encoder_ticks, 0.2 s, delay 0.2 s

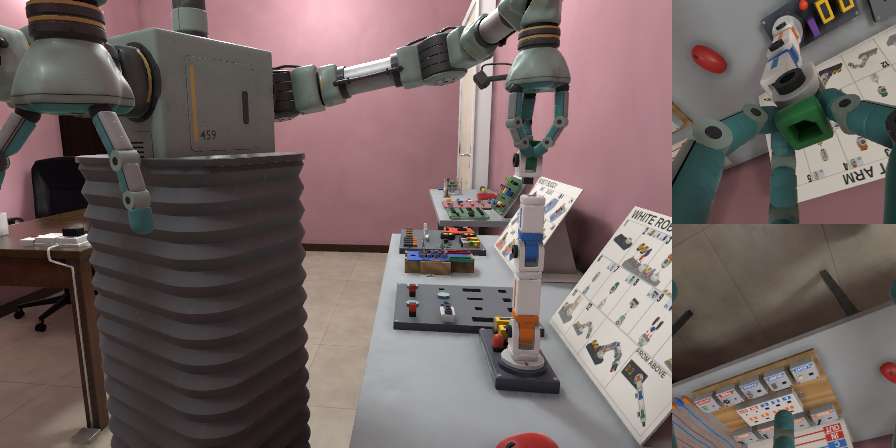R joints 101 80 -85 130 -123 126 126, 329 -381 349, 0 0 -100, 49 87 0, 142, tips 0 -82 147, 71 41 147, -71 41 147. L joints 100 27 -86 69 139 -123 20, 602 183 391, 2 -4 -100, -42 91 -5, 14, tips 0 33 146, 5 -4 146, -5 -3 146. Torso joints 422. Base. Camera 763 -602 413, -56 81 -18, 82 57 -2
3198,2960,1083,3522,652,3483,3476,142,0,-82,147,71,41,147,-71,41,147,3190,2357,1073,2832,3633,647,2280,14,0,33,146,5,-4,146,-5,-3,146,422,0,0,2048

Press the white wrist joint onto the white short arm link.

3199,2960,1084,3524,653,3483,3478,142,0,-82,147,71,41,147,-71,41,147,3176,2317,1079,2789,3607,662,2265,16,0,17,140,-13,8,132,13,7,132,422,0,0,2048
